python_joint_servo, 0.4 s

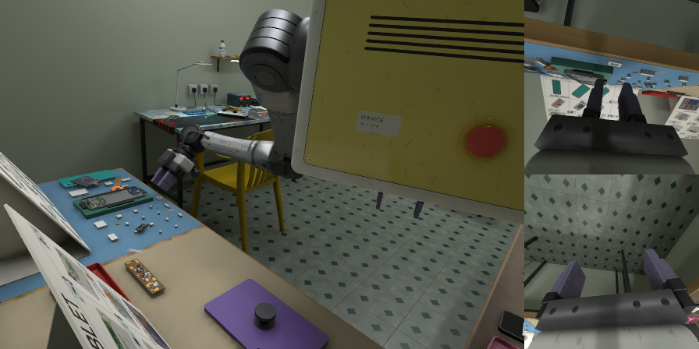R joints 81 18 -116 99 -104 64 -94, 448 -35 908, 0 0 -100, 0 -100 0, 94. L joints 45 0 89 90 -88 -77 -106, 216 634 902, -66 24 -71, -35 -94 1, 26. Torso joints 445. Base. Camera -499 28 1310, 87 34 -37, 40 -91 9
right.servo_j([1.411, 0.307, -2.019, 1.720, -1.819, 1.112, -1.635])
right.gripper.move(0.094)
left.servo_j([0.793, 0.003, 1.556, 1.579, -1.539, -1.341, -1.844])
left.gripper.move(0.026)
torso.move(0.445)
base.move(0.000, 0.000, 0.000)

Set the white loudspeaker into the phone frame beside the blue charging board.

left.servo_j([0.947, 0.113, 1.772, 1.735, -1.112, -1.430, -2.259])
